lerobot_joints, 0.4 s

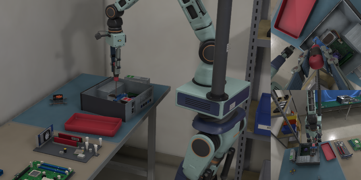R joints -28 23 -17 107 9 51 121, 477 109 258, 0 0 -100, 91 -42 0, 29. Torso joints 437. Base. Camera -775 1574 945, 56 -73 -38, -79 -61 0
{"j1.pos": -27.9, "j2.pos": 22.8, "j3.pos": -17.3, "j4.pos": 107.3, "j5.pos": 8.6, "j6.pos": 51.0, "j7.pos": 121.5, "grip.pos": 21, "t1.pos": 436.6, "forward.pos": 0.0, "left.pos": 0.0, "turn_left.pos": 0.0}

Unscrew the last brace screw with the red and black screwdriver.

{"j1.pos": -22.3, "j2.pos": 22.9, "j3.pos": -10.5, "j4.pos": 107.1, "j5.pos": 5.6, "j6.pos": 50.5, "j7.pos": 92.1, "grip.pos": 14, "t1.pos": 436.4, "forward.pos": -0.1, "left.pos": 0.0, "turn_left.pos": 0.0}
